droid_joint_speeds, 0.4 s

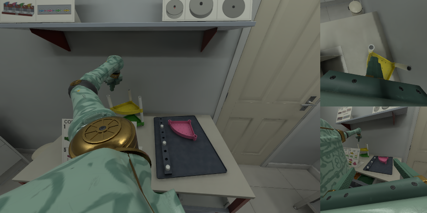R joints 14 46 1 125 -76 81 -84, 344 -162 383, 1 100 -7, 99 0 17, 110. L joints 93 110 -75 58 93 -114 104, 55 867 342, -27 38 -89, 84 54 -2, 0. Torso joints 428. Base. Head 66 32. Camera 75 82 637, 35 77 -53, 91 -41 0

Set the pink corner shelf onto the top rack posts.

[0.00, 0.00, 0.00, 0.00, 0.00, 0.00, 0.00, 0.00, -0.01, 0.01, 0.03, 0.07, 0.05, -0.06, 0.07, 0.71, 0.000, 0.000, 0.000, 0.000, 0.00, 0.00]
